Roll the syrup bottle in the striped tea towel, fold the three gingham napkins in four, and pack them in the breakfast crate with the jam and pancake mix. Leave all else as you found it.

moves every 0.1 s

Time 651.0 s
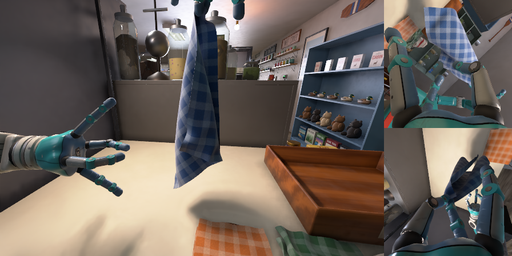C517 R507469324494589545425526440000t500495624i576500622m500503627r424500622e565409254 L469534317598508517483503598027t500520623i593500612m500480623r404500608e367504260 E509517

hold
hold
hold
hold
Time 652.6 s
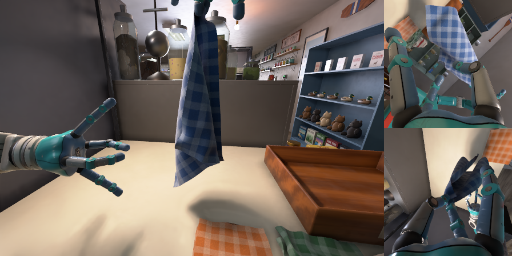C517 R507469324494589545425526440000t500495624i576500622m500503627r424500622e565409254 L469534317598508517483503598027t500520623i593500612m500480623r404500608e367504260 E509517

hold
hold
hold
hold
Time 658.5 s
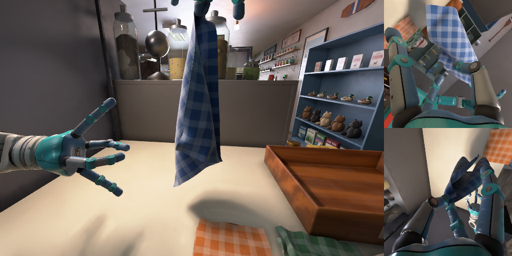C517 R507469324494589545425526440000t500495624i576500622m500503627r424500622e565409254 L469534317598508517483503598027t500520623i593500612m500480623r404500608e367504260 E509517

hold
hold
hold
hold
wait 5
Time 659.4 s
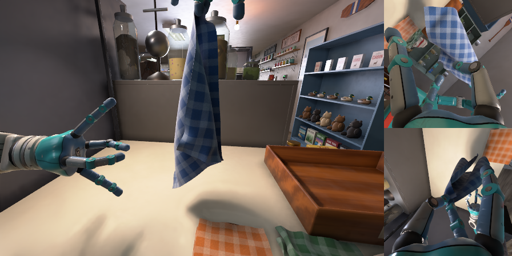C517 R507469324494589545425526440000t500495624i576500622m500503627r424500622e565409254 L469534317598508517483503598027t500520623i593500612m500480623r404500608e367504260 E509517

hold
hold
hold
hold
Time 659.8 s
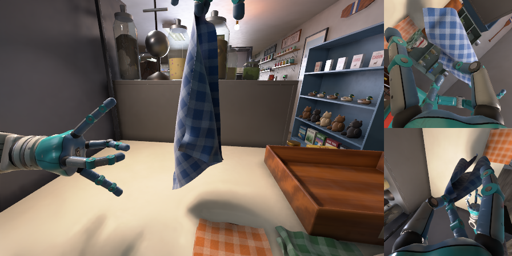C517 R507469324494589545425526440000t500495624i576500622m500503627r424500622e565409254 L469534317598508517483503598027t500520623i593500612m500480623r404500608e367504260 E509517

hold
hold
hold
hold
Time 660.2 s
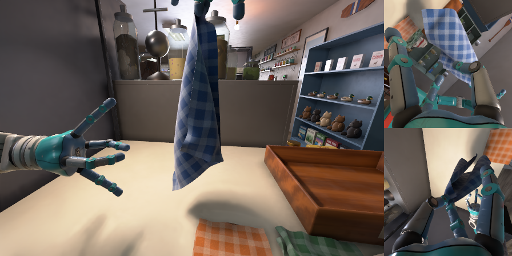C517 R507469324494589545425526440000t500495624i576500622m500503627r424500622e565409254 L469534317598508517483503598027t500520623i593500612m500480623r404500608e367504260 E509517

hold
hold
hold
hold
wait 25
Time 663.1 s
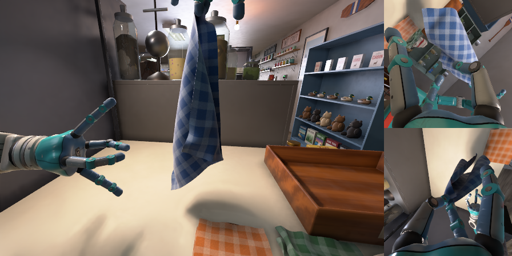C517 R507469324494589545425526440000t500495624i576500622m500503627r424500622e565409254 L469534317598508517483503598027t500520623i593500612m500480623r404500608e367504260 E509517

hold
hold
hold
hold
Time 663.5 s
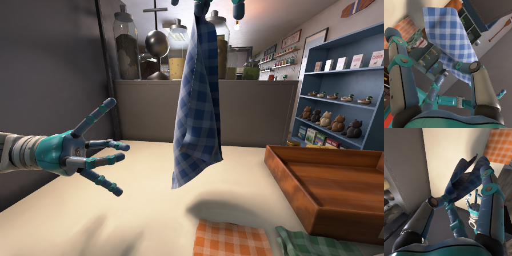C517 R507469324494589545425526440000t500495624i576500622m500503627r424500622e565409254 L469534317598508517483503598027t500520623i593500612m500480623r404500608e367504260 E509517

hold
hold
hold
hold
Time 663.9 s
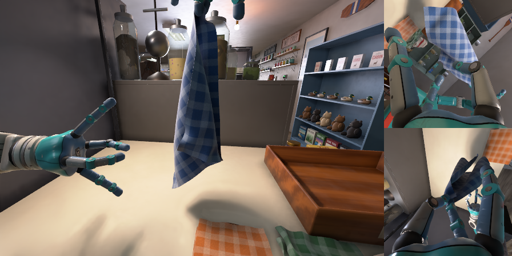C517 R507469324494589545425526440000t500495624i576500622m500503627r424500622e565409254 L469534317598508517483503598027t500520623i593500612m500480623r404500608e367504260 E509517

hold
hold
hold
hold
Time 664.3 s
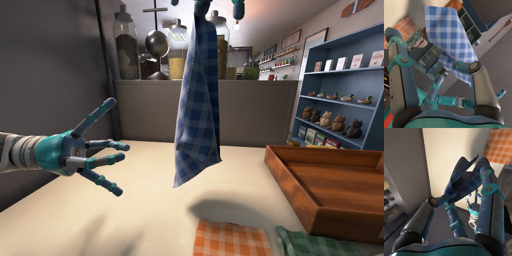C517 R507469324494589545425526440000t500495624i576500622m500503627r424500622e565409254 L469534317598508517483503598027t500520623i593500612m500480623r404500608e367504260 E509517

hold
hold
hold
hold
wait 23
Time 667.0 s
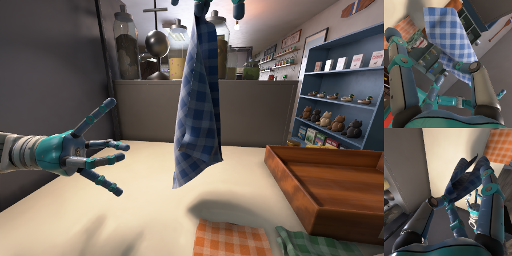C517 R507469324494589545425526440000t500495624i576500622m500503627r424500622e565409254 L469534317598508517483503598027t500520623i593500612m500480623r404500608e367504260 E509517

hold
hold
hold
hold
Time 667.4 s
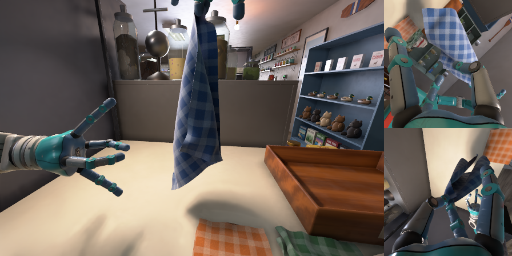C517 R507469324494589545425526440000t500495624i576500622m500503627r424500622e565409254 L469534317598508517483503598027t500520623i593500612m500480623r404500608e367504260 E509517

hold
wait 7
L508496494500500499500
L516493489500501499500
L519492487
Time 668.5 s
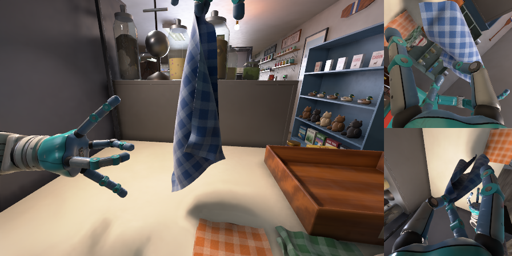C517 R507469324494589545425526440000t500495624i576500622m500503627r424500622e565409254 L474532314598507516483504599027t500520623i593500612m500480623r404500608e368504261 E509517

L518492488499501500500
L517493489499502499500
L516493490
L516494491500501500500
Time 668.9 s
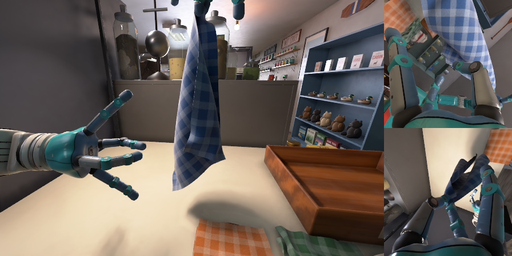C517 R507469324494589545425526440000t500495624i576500622m500503627r424500622e565409254 L481529309599506514485505599027t500520623i593500612m500480623r404500608e369506263 E509517

L515495492500501500500
L514496494500502499500
L514496495
L513497497
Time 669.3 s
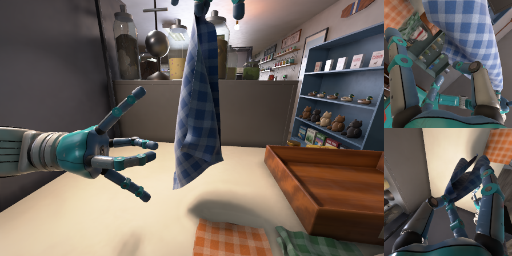C517 R507469324494589545425526440000t500495624i576500622m500503627r424500622e565409254 L487528307599505512487505599027t500520623i593500612m500480623r404500608e372507266 E509517

L512498498
L512498498
L512498498
L511498498
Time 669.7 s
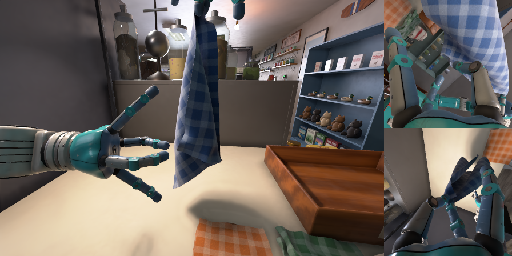C517 R507469324494589545425526440000t500495624i576500622m500503627r424500622e565409254 L492528307599505512487505599027t500520623i593500612m500480623r404500608e375509269 E509517

L511498499499500500500
L510499500
L510499501
L510498501
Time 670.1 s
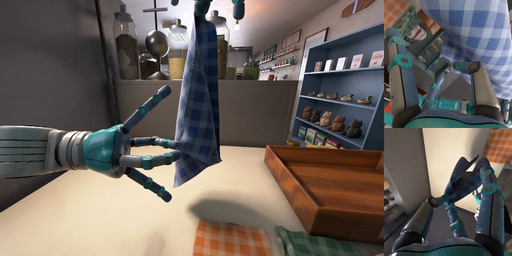C517 R507469324494589545425526440000t500495624i576500622m500503627r424500622e565409254 L497528307599505512487506599027t500520623i593500612m500480623r404500608e378510272 E509517

L509498502
L508499503
L507499504
hold
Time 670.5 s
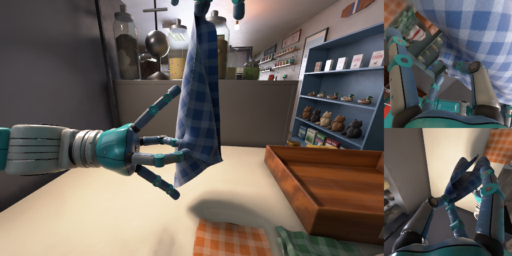C517 R507469324494589545425526440000t500495624i576500622m500503627r424500622e565409254 L500528309599505512488506599027t500520623i593500612m500480623r404500608e381511275 E509517

hold
L500498499
hold
hold
L500499499
